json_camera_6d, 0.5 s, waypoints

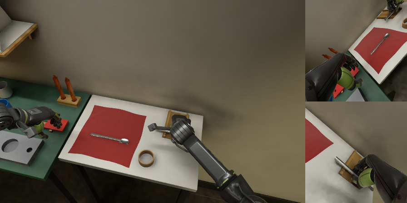R 93 132 926, -2 59 80, 15 -79 59, 8, tips 16 35 124, 21 58 125, 4 58 125, -12 55 122, -28 55 109. L -377 108 803, -3 66 75, -48 65 -59, 40, tips 15 -20 124, 21 -74 126, 4 -75 125, -12 -75 122, -28 -77 109. Base. Camera 1666, 3 -65 -76
{"right": {"position": [0.093, 0.132, 0.926], "rotation": [-0.989, -0.131, 0.070, 0.147, -0.794, 0.590], "gripper": 0.008, "thumb": [0.016, 0.035, 0.124], "index": [0.021, 0.058, 0.125], "middle": [0.004, 0.058, 0.125], "ring": [-0.012, 0.055, 0.122], "little": [-0.028, 0.055, 0.109]}, "left": {"position": [-0.377, 0.108, 0.803], "rotation": [0.875, 0.384, -0.294, -0.483, 0.650, -0.586], "gripper": 0.040, "thumb": [0.015, -0.020, 0.124], "index": [0.021, -0.074, 0.126], "middle": [0.004, -0.075, 0.125], "ring": [-0.012, -0.075, 0.122], "little": [-0.028, -0.077, 0.109]}, "base": [0.000, 0.000, 0.000]}

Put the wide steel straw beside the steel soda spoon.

{"right": {"position": [0.033, 0.102, 0.894], "rotation": [-0.990, -0.125, 0.063, 0.138, -0.796, 0.589], "gripper": 0.000, "thumb": [0.015, 0.041, 0.122], "index": [0.021, 0.054, 0.124], "middle": [0.004, 0.058, 0.125], "ring": [-0.013, 0.054, 0.122], "little": [-0.028, 0.055, 0.109]}, "left": {"position": [-0.377, 0.108, 0.803], "rotation": [0.878, 0.375, -0.298, -0.478, 0.649, -0.592], "gripper": 0.040, "thumb": [0.015, -0.019, 0.124], "index": [0.021, -0.074, 0.125], "middle": [0.004, -0.075, 0.124], "ring": [-0.012, -0.075, 0.122], "little": [-0.027, -0.077, 0.109]}, "base": [0.000, 0.000, 0.000]}
